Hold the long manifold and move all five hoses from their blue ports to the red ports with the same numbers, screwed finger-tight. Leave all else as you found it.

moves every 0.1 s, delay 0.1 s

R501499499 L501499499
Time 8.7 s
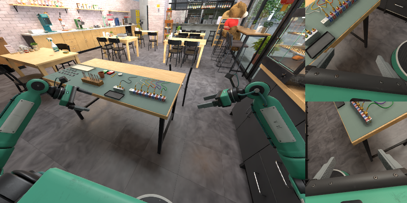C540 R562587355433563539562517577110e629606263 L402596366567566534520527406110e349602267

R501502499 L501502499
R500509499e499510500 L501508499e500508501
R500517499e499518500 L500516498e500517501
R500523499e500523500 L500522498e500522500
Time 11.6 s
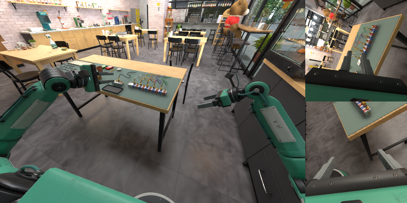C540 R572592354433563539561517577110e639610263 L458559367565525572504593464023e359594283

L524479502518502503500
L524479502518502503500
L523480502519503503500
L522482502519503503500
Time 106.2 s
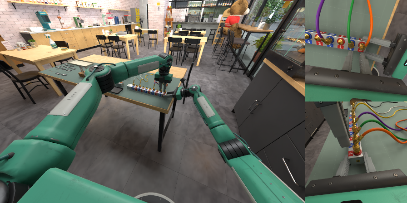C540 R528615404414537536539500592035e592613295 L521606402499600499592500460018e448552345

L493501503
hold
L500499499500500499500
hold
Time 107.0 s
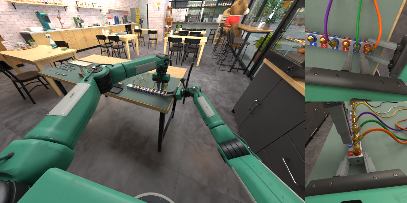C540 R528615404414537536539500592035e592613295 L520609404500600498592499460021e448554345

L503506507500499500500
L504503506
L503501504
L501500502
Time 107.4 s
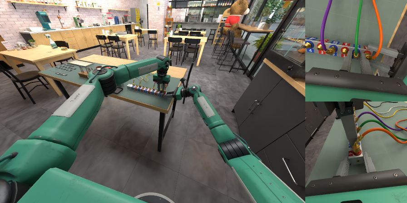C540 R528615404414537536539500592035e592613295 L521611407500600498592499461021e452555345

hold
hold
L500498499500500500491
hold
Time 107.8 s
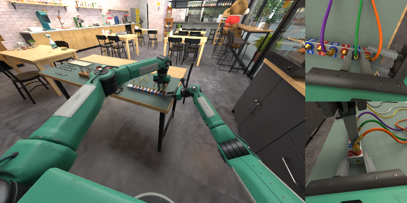C540 R528615404414537536539500592035e592613295 L521612408500600498592499461015e452556345

L500498499501500500493
L500498499501496500500
L500498499500477500500
L500498499500456500500
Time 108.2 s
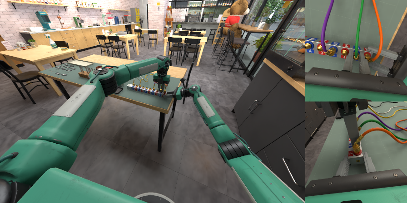C540 R528615404414537536539500592035e592613295 L521612408500600498597499475015e452555345

L500498499500447501500
L500499498500448500510
L500499498500468500503
L500499499500488500500
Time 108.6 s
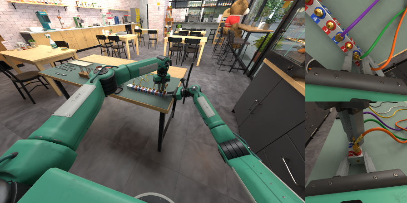C540 R528615404414537536539500592035e592613295 L521611408500600499592500540024e452555345

L500499499
L500499498500504500500
L499499498500524500500
L499499499500544500500
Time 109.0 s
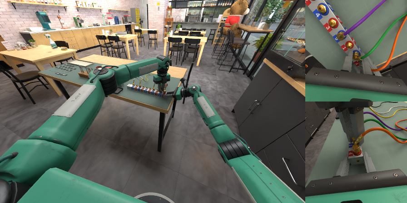C540 R528615404414537536539500592035e592613295 L521611408500600498596500528018e452555345

L500499499500554500500
L501499499500555500500
L500499499500555500500
L500499498501555499500
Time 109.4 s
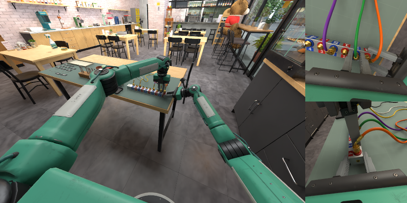C540 R528615404414537536539500592035e592613295 L521612408499600498586499449018e453556345

L500498498501556499500
L500498499500548500492
L500499499500509500500
L500499499500468500500
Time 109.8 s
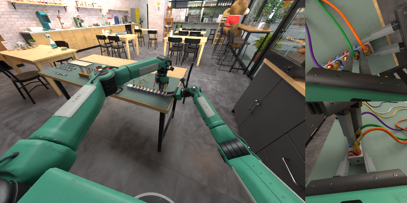C540 R528615404414537536539500592035e592613295 L521611408500600499546499411015e452556345

L500499499500448500493
L500499499500444500500
L500499499500444500500
L500499499500444501500
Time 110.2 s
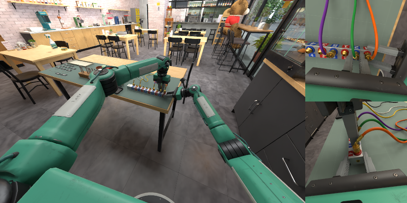C540 R528615404414537536539500592035e592613295 L521611408500600499596499472015e452556345

L500499499500445500500e505498500
L500499499500449500510
L500500499500467500503
hold
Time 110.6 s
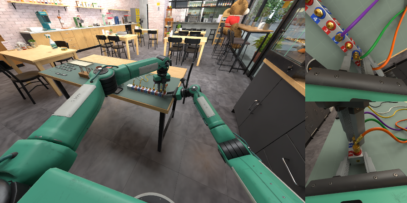C540 R528615404414537536539500592035e592613295 L521611408500600499592500540018e452555345

hold
L499498498500504500500
L499498498500523500500
L500499499500544500500
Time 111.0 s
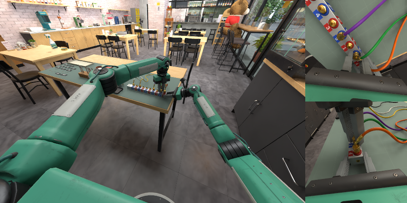C540 R528615404414537536539500592035e592613295 L521611408500600498596500528018e452555345

L500500499500554500500
L500499498501556500500
L500498499501556500500
L500499499500555500500
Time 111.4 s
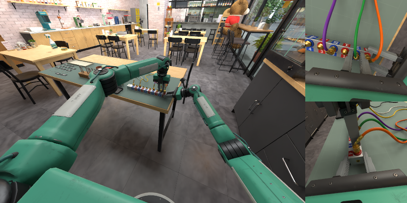C540 R527615404414537536539500592035e592613295 L521611408500600499585500448018e452556345

L500499498500555500500
L500499499500548499492
L500498499500509499500
L500499499500467500500
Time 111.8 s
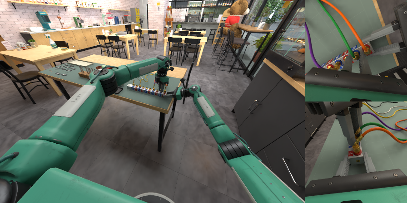C540 R528615404414537536539500592035e592613295 L521611408500600498546498411015e452556345

L500499499500448501500
L500499499500444501500
L500499499500444500493
L500499499500444500500
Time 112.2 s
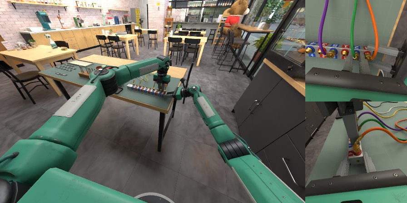C540 R528615404414537536539500592035e592613295 L521611408500600498596499472015e452556345

L500499499500444501500
L500499499500448501510
L500499499500467500503
hold
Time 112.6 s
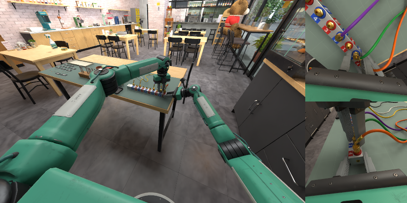C540 R528615404414537536539500592035e592613295 L521611408500600498591501540018e452556345

hold
L500499498500504500500
L500499498501523500500
L499499499501544500500
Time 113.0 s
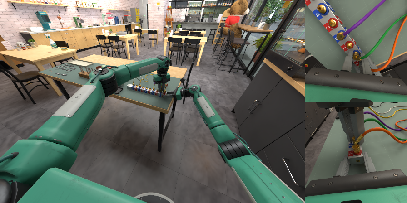C540 R528615404414537536539500592035e592613295 L521611408500600498596500528018e452556345

L499499499500554500500
L500499499500556500500
L501499499500556500500
L500499498500555500500
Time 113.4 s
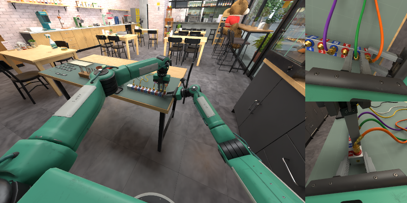C540 R528615404414537536539500592035e592613295 L521611408500600498586499449018e453556345

L500499498500556499500
L499499499500548499492
L500499499501509500500
L500499499500467500493
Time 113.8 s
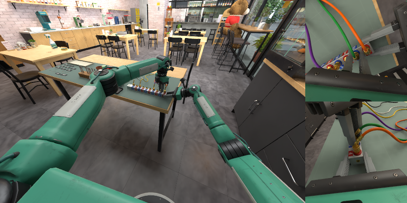C540 R528615404414537536539500592035e592613295 L521612408500600498547499411015e452557345

L500499499500448500500e504497499
L500499499500444501500
L500499499500444501500
L500499499500444500500
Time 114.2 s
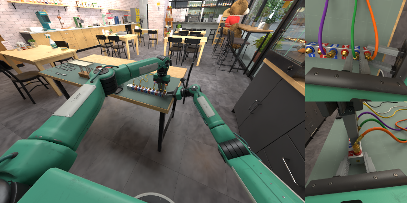C540 R528615404414537536539500592035e592613295 L521611408500600498596500473015e452555345

L500499499500445500500
L500499499500449501510
L500499499500468501503
hold
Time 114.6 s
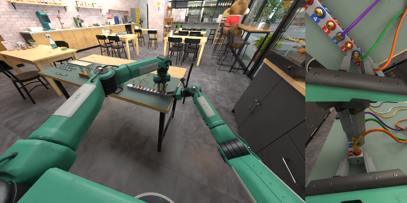C540 R528615404414537536539500592035e592613295 L521611408500600498592501540023e453555345

hold
L499498498500504500500
L499499498500523500500
L500499499500544499500
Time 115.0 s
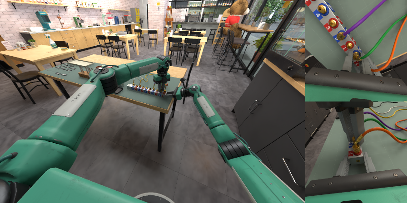C540 R528615404414537536539500592035e592613295 L521611408500600498596501528018e452555345

L500499499500554499500
L500499499501556499500
L500499498501555500500
L500499498500555500500
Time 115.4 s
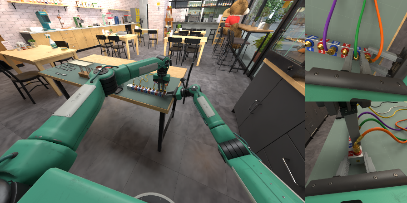C540 R528615404414537536539500592035e592613295 L521611408500600498586499449018e452555345

L500499499500555500500
L500499499500552499500
L500499499500532499500
L500499499500512500500
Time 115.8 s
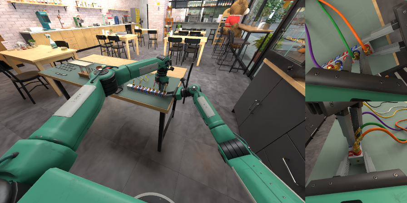C540 R528615404414537536539500592035e592613295 L521611408500600498533498406018e452556345

hold
hold
hold
L500498498501500500492
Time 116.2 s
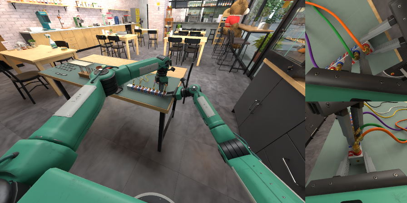C540 R528615404414537536539500592035e592613295 L521611408500600498532498405018e452556345

L500498498501496500500
L500499498500477500500
L500499498500456500500
L500499498500446500500
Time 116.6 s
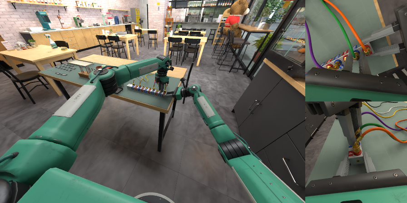C540 R528615404414537536539500592035e592613295 L521611408500600499561499421015e452556345

L500499498500444500493
L500499498500445500500
L500499498499445500500
L500499498499444500500
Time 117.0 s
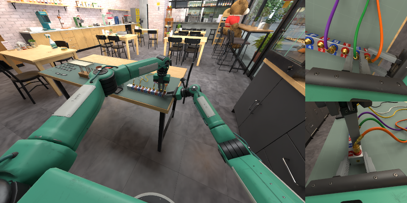C540 R528615404414537536539500592035e592613295 L521611408500600498600500493015e452555345

L500499498500449501510
L500499498500468501503
L500499498500488500500
hold
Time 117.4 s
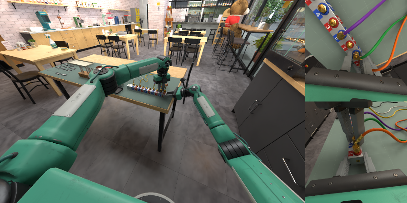C540 R528615404414537536539500592035e592613295 L521611407500600499591501542018e452555345

L499499499500504500500
L500499499500524500500
L500499499500544500500
L500499499500554500500
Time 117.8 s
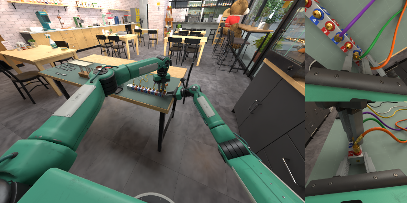C540 R528615404414537536539500592035e592613295 L521611408500600498600500509018e452556345

L500499499500556500500
L500499499500555499500
L500498499500555499500
L499498499501556500500
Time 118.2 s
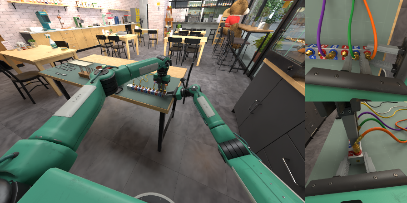C540 R528615404414537536539500592035e592613295 L521611408500600498573499431018e452556345

L500499498501548500492
L500499498500509500500
L500499499500467500500
L500499499500448500493e504498499
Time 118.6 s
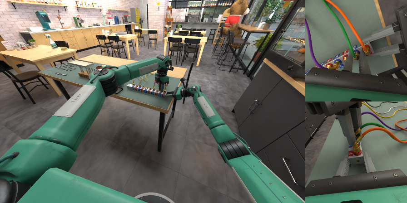C540 R528615404414537536539500592035e592613295 L521611408500600499561499421015e452556345

L500499499500444500500
L500499499500444500500
L500499499500445500500
L500499499500445500500
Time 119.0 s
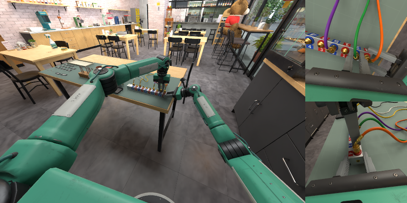C540 R528615404414537536539500592035e592613295 L521611408500600499600500493015e452555345

L500499499500448500510
L500499499500467500503
hold
L500499498
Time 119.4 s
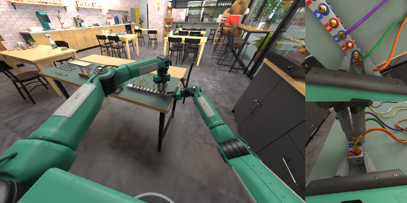C540 R528615404414537536539500592035e592613295 L521611408500600499591500541018e452555345

L500499498500504500500
L500499498500523500500
L500499499500544500500
L500499499500553500500
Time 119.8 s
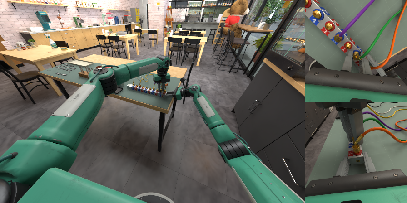C540 R528615404414537536539500592035e592613295 L521611408500600498600500508018e452555345

L500499499500555500500
L499499499500556500500
L499499498500556499500
L500499498500555499500
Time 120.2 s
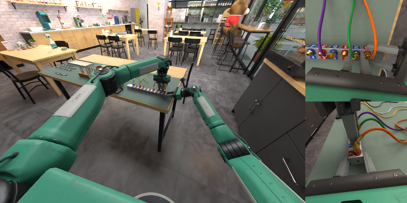C540 R528615404414537536539500592035e592613295 L521611408500600498573499432018e452556345

L500499499501548500492
L501499499501509500500
L500499499500468500493
L500499499500448500500
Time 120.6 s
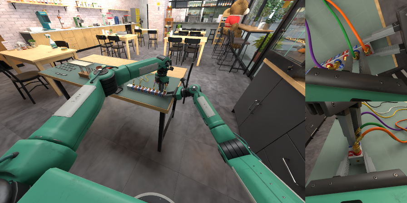C540 R528615404414537536539500592035e592613295 L521611408500600498561499420015e452556345

L500499499500444500500
L500499499500444500500
L500499499500444500500
L500499499500444500500
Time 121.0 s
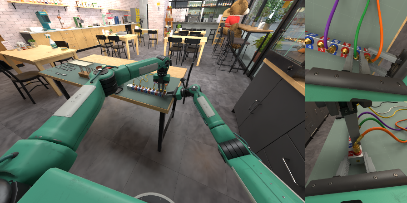C540 R528615404414537536539500592035e592613295 L521611408500600498600500493015e452556345

L500499499500448501510e506497499
L500499499500468501503
L500499499500489500500
hold
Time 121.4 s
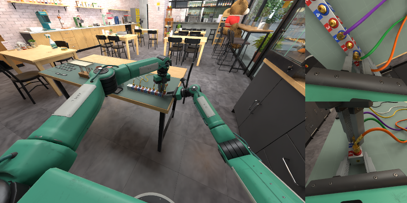C540 R528615404414537536539500592035e592613295 L521611408500600499591501541018e452555345

L499499498500504500500
L500499498500524500500
L500499499500544500500
L500499499500553500500
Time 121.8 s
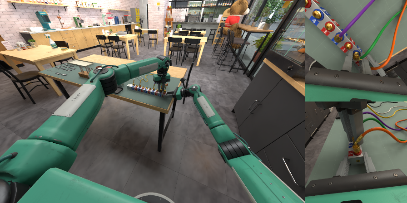C540 R528615404414537536539500592035e592613295 L521611408500600498600500508018e452555345

L500499498500555500500
L500499498500556499500
L500499499500556499500
L499499499501556500500
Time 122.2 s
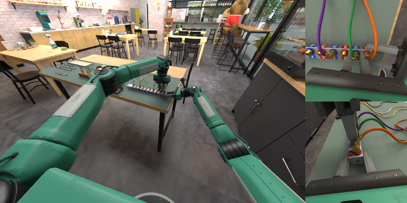C540 R528615404414537536539500592035e592613295 L521611408500600498573499432018e452556345

L500498499501549500492
L500498499500509500500
L500499499500467500500
L500499499500448500500
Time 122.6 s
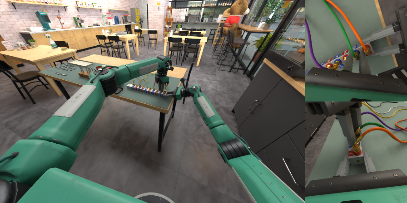C540 R528615404414537536539500592035e592613295 L521611408500600499561499421015e452556345

L500499499500445500493
L500499499500444500500
L500499499500444500500
L500499499500445500500
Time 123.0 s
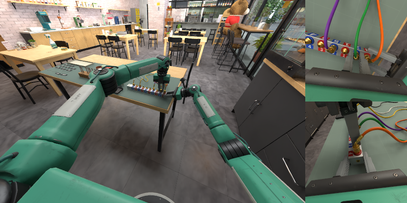C540 R528615404414537536539500592035e592613295 L521611408500600498600500492015e452555345

L500499499500448500510
L500499499500467500503
L500499499500488500500
hold
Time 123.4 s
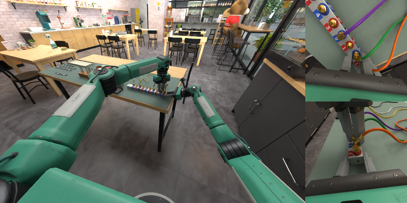C540 R528615404414537536539500592035e592613295 L521611408500600499591500541018e452555345

hold
hold
hold
L499499498500523500500
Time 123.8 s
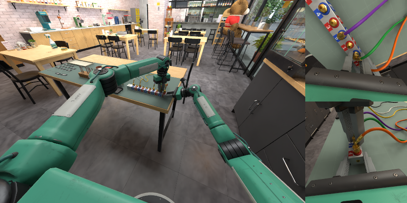C540 R528615404414537536539500592035e592613295 L521611408500600499591500541018e452555345

L499499498500546500500
L500499499500555500500
L501499499500556500500
L500499499500555500500
